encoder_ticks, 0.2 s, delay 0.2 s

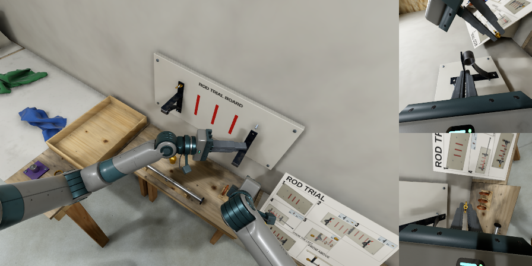R joints 50 35 -66 121 21 -89 -20, 654 -146 222, 69 3 -73, -73 1 -69, 12. L joints 29 13 -32 101 54 -32 66, 718 -63 329, 62 -78 -3, 0 4 -100, 4. Torso joints 910. Base. Camera 231 -115 951, 56 25 -79, 56 -82 14
2622,2452,1300,3429,2285,1031,1819,12,2376,2196,1686,3196,2666,1688,2797,4,910,0,0,2048

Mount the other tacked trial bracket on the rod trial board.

2680,2472,1224,3465,2199,1054,1675,7,2389,2197,1682,3178,2701,1708,2784,0,910,0,0,2048
